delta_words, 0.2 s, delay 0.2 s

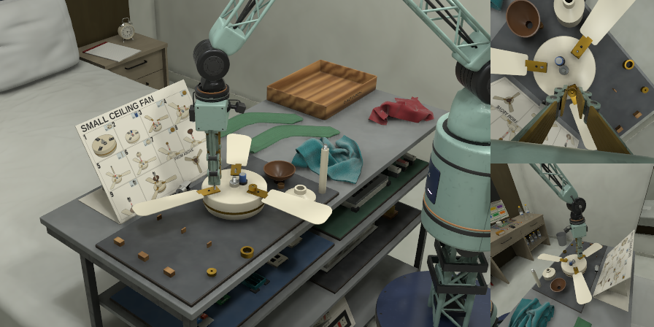R -84 948 1538, 0 100 0, -5 0 -100, 23. Base. Camera 1885, 0 51 86, 100 0 0

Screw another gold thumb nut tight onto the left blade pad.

R down 3 tipleft 1 close 13 B500500500
